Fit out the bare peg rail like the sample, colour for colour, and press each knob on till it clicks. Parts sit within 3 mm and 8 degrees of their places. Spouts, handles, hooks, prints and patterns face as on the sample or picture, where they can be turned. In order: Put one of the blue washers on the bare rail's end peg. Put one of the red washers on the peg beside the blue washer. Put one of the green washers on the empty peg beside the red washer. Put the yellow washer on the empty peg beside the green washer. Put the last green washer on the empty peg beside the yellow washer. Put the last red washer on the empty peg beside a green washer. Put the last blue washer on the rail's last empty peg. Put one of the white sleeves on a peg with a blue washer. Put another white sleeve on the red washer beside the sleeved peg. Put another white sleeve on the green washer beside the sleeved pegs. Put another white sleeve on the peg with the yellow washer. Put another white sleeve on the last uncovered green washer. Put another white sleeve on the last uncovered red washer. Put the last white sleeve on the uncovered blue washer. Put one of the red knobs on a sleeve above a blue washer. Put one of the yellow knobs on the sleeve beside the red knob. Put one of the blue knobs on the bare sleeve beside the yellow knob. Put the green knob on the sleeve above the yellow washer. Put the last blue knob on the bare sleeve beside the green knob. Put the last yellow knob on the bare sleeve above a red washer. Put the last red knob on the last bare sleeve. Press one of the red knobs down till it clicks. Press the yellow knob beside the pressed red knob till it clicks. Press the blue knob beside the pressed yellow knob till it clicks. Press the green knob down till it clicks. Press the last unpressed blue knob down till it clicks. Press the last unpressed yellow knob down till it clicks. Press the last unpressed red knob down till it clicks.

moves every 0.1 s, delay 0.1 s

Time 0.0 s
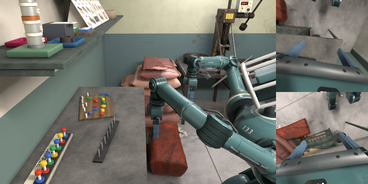C524 R575634532500600499486499401110e641591567 L520633450500600500487500401110e558593387

hold
B500499501
B501496505
B503493511
B504489517
B505485522
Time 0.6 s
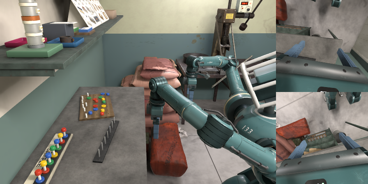C524 R574633533500600499488499401110e639591569 L520633449500600500488500401110e558593387

B506482526
B507479531
B509476536
B510473540
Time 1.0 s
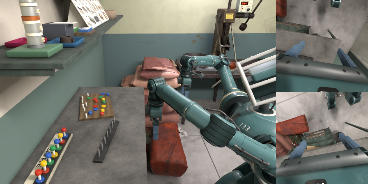C524 R566633535500600499495499400110e628591576 L518633448500600500496500400110e561593388

B511471543
B511469546
B512467550
B513465553
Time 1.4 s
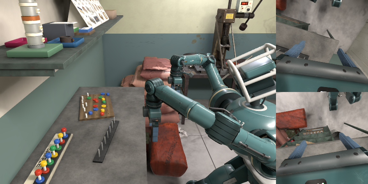C524 R554633537500600499506499400110e608591586 L516633445500600500507500400110e566593391

B514463555
B514462556
B514462556
B515462557
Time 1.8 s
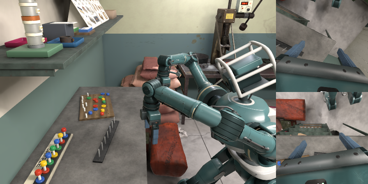C524 R534634537500600499524499403110e581591594 L513633440500600500525500403110e572593395

B515462557
B514462557
B514463556
B514464555
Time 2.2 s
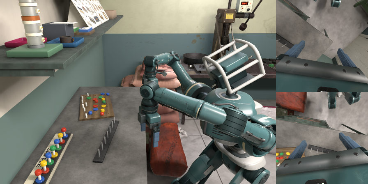C524 R515634534501600500540499409110e552591598 L511633435500600500541500409110e576593401

B513465552
B512467549
B512468547
B511471544
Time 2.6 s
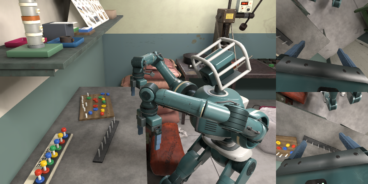C524 R498633528501600500554499416110e525591598 L510633430500600500555500416110e580593407

B510473540
B508476535
B507479531
B506483526
